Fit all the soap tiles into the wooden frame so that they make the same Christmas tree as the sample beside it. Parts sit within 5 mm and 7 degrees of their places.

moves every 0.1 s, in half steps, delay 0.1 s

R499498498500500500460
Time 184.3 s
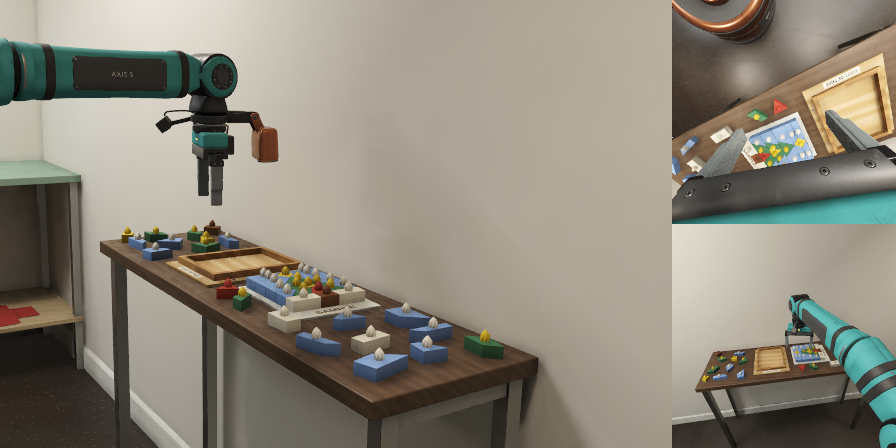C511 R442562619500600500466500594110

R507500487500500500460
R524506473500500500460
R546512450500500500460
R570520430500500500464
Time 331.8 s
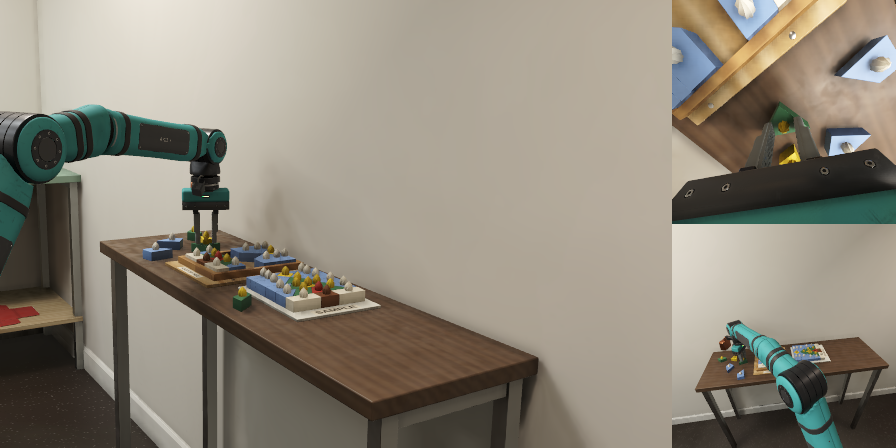C511 R426604711500600500402500482028

hold
hold
R501494498
R501478498
R501458496500498500500
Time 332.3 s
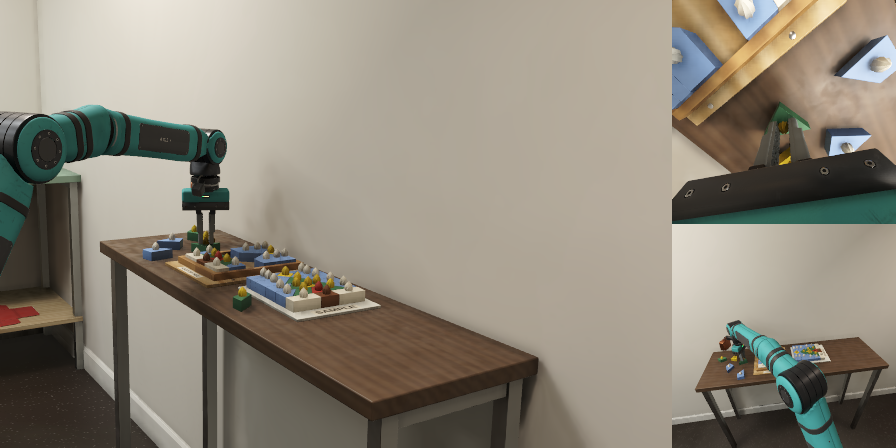C511 R426604711500600500402500482014

R507436487500482500500
R517424474500462500500
R534426457500434500500
R546434442500412500500
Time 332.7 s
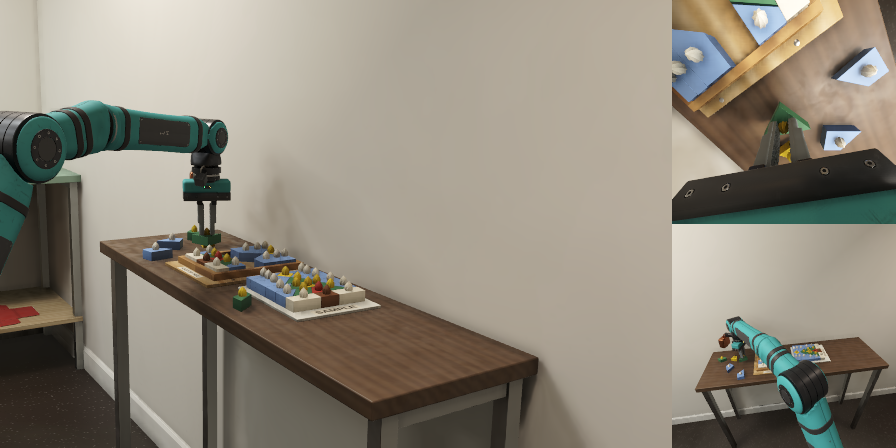C511 R428595709500600500404500471014

R558454430500392500500
R564472424500380500500
R565484420500374500500
R567494420500372500500
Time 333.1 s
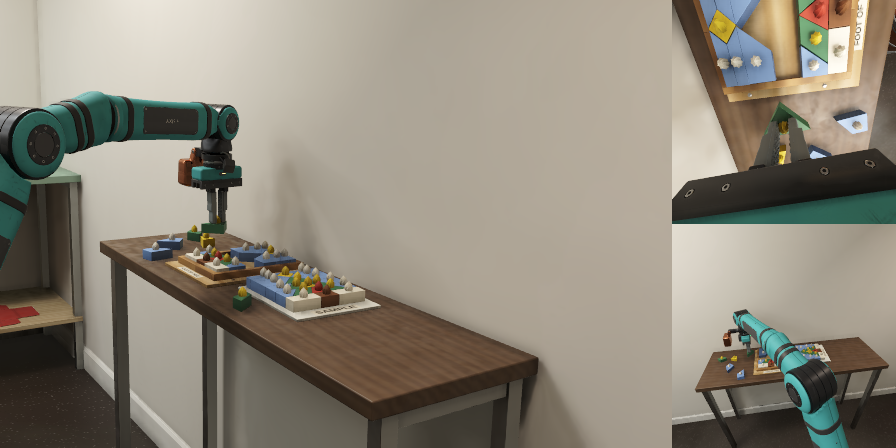C511 R436588699500600500435500424014

R567498420500372500500
R567500418498372499500
R565502420498374499500
R561502425498382499500
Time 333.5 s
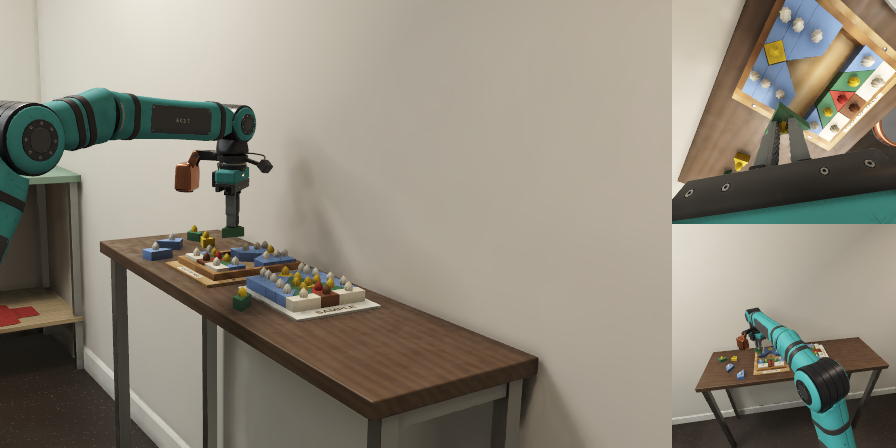C511 R447588687500600501498501400014

R552504437500400500500
R540502451500420500500
R525500467501448498500
hold
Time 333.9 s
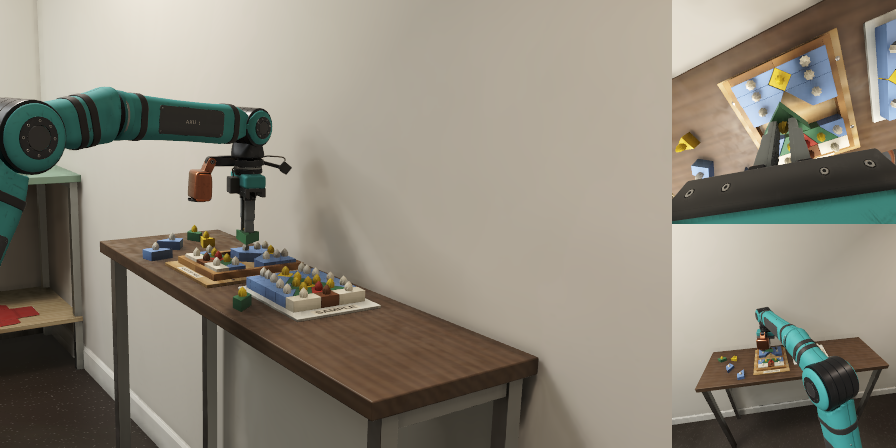C511 R455589677499600500549501413014

hold
hold
hold
hold
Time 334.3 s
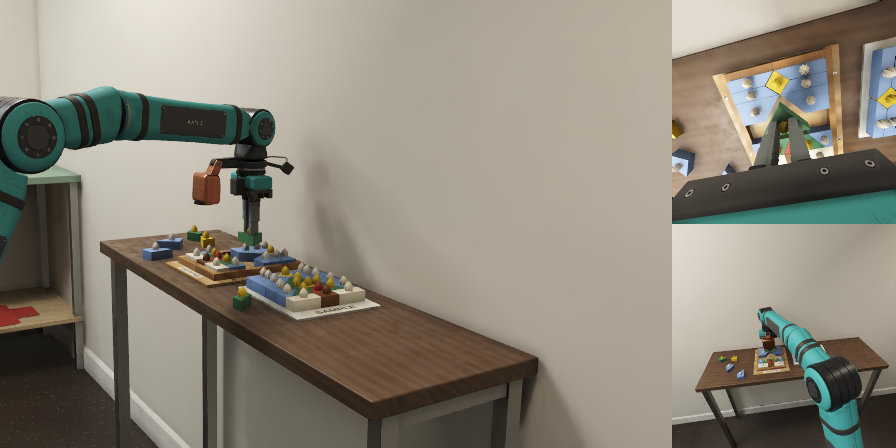C511 R456589676500600500556500417014

R501516496
R501534498
R501548498
R501550498500502500500
R499544498
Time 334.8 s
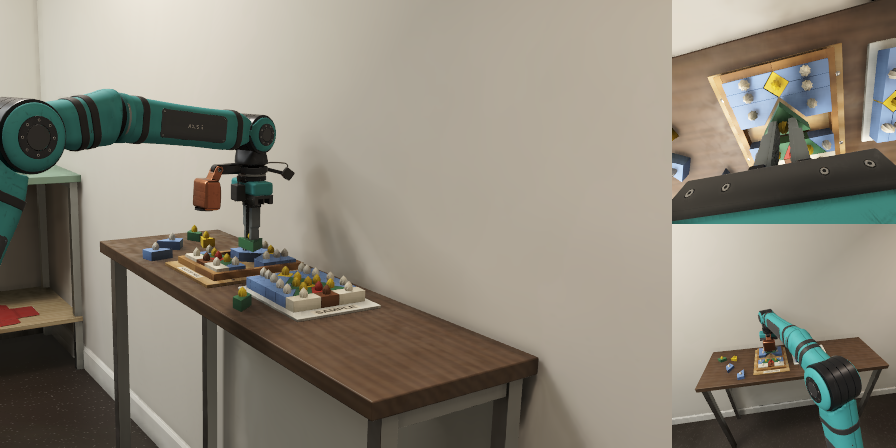C511 R457595676500600500556500417014

R501536498
R502526501
R504516501
hold
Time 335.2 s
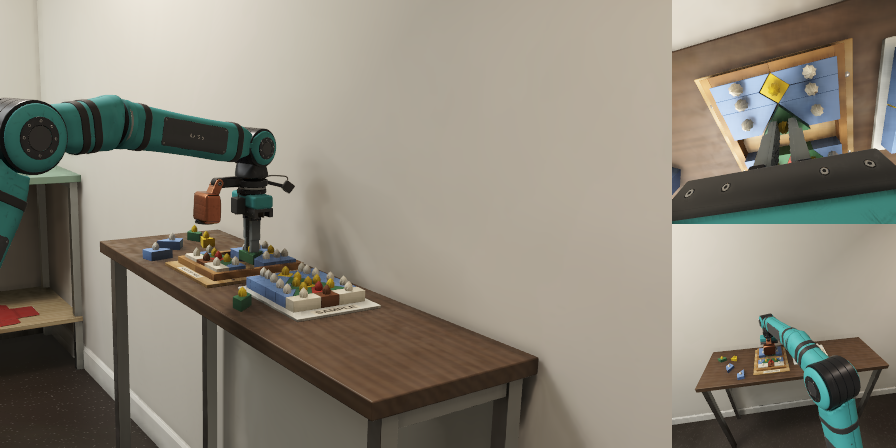C511 R457601676500600500555500416014

hold
hold
R501496498500500500510
R501496498500500500507
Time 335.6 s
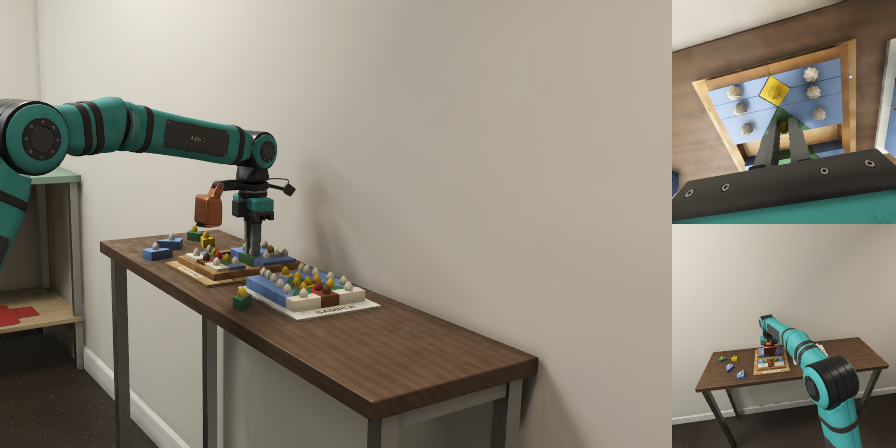C511 R457602677500600500555500417014

hold
hold
R499494498
R499478498
R494462498500502500500
